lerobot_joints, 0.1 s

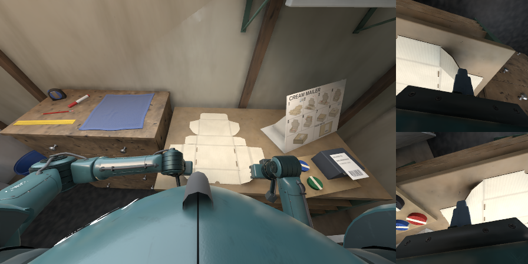R joints -13 6 1 127 4 -98 4, 342 -255 56, 29 -2 -96, 4 100 -1, 0. L joints 47 31 -86 117 32 -89 84, 358 77 55, 30 1 -95, 1 100 2, 0. Torso joints 480. Base. Head 0 49. Camera 107 0 605, 66 0 -75, 0 -100 0
{"right_j1.pos": -12.7, "right_j2.pos": 5.6, "right_j3.pos": 1.4, "right_j4.pos": 127.0, "right_j5.pos": 4.3, "right_j6.pos": -97.7, "right_j7.pos": 4.3, "right_grip.pos": 0, "left_j1.pos": 47.3, "left_j2.pos": 31.0, "left_j3.pos": -86.3, "left_j4.pos": 116.7, "left_j5.pos": 31.7, "left_j6.pos": -88.8, "left_j7.pos": 84.1, "left_grip.pos": 0, "t1.pos": 480.2, "forward.pos": 0.0, "left.pos": 0.0, "turn_left.pos": 0.0, "pan.pos": 0.0, "tilt.pos": 48.7}

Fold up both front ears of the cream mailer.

{"right_j1.pos": -14.2, "right_j2.pos": 6.7, "right_j3.pos": 4.4, "right_j4.pos": 124.2, "right_j5.pos": 7.5, "right_j6.pos": -93.5, "right_j7.pos": 2.6, "right_grip.pos": 0, "left_j1.pos": 46.6, "left_j2.pos": 34.1, "left_j3.pos": -88.2, "left_j4.pos": 116.0, "left_j5.pos": 30.3, "left_j6.pos": -84.1, "left_j7.pos": 83.3, "left_grip.pos": 0, "t1.pos": 479.6, "forward.pos": 0.0, "left.pos": -0.1, "turn_left.pos": 0.0, "pan.pos": 0.0, "tilt.pos": 48.7}
